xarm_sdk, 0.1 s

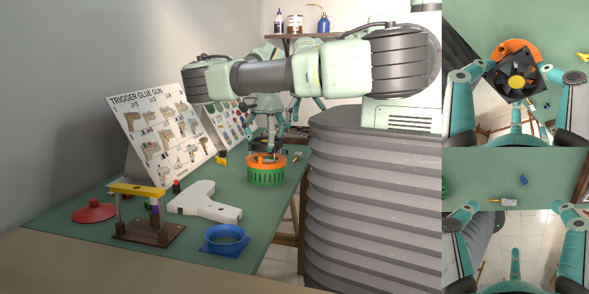R 398 -313 130, 1 0 -100, -31 -95 0, 131, tips 0 -73 146, 63 37 147, -64 36 147. L 404 -58 115, 1 0 -100, 98 19 1, 78, tips 0 47 146, 42 -20 146, -42 -21 146. Base. Camera -61 838 385, 55 -79 -27, -82 -57 -3
right.set_servo_cartesian([398.3, -313.5, 129.7, 180.0, -0.3, -18.3])
right.set_gripper_position(782)
right.move_thumb(0.0, -73.5, 146.4)
right.move_index(63.4, 36.7, 146.6)
right.move_middle(-63.6, 36.4, 146.5)
left.set_servo_cartesian([404.1, -57.9, 114.9, 179.3, 0.0, 101.0])
left.set_gripper_position(465)
left.move_thumb(0.0, 47.0, 146.2)
left.move_index(41.8, -20.0, 146.4)
left.move_middle(-42.4, -20.9, 146.3)
base.move(0.0, 0.0, 0.0)

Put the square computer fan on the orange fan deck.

right.set_servo_cartesian([398.4, -313.5, 129.6, 180.0, -0.3, -18.3])
right.move_thumb(0.0, -73.4, 146.4)
right.move_index(63.5, 37.3, 146.5)
right.move_middle(-63.7, 36.4, 146.5)
left.set_servo_cartesian([404.3, -58.3, 96.7, 179.3, 0.0, 101.0])
left.set_gripper_position(377)
left.move_thumb(0.0, 32.0, 143.6)
left.move_index(12.9, -7.5, 138.3)
left.move_middle(-14.4, -8.5, 138.9)
base.move(0.0, 0.1, 0.0)
